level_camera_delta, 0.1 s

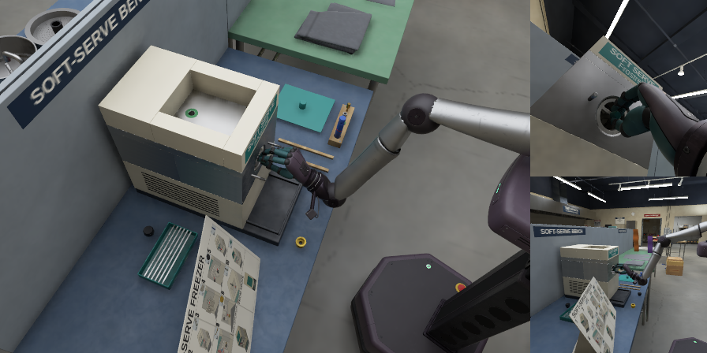R 36 934 673, -92 17 36, -16 -98 6, 10, tips 14 34 124, 24 59 126, 6 59 125, -10 43 56, -22 42 50. Base. Camera 1188, 3 83 55, 100 -4 0

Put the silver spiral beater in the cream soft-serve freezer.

R498501501500499500501t500498500i500502500m500502500r500500500l501499501 B500500500
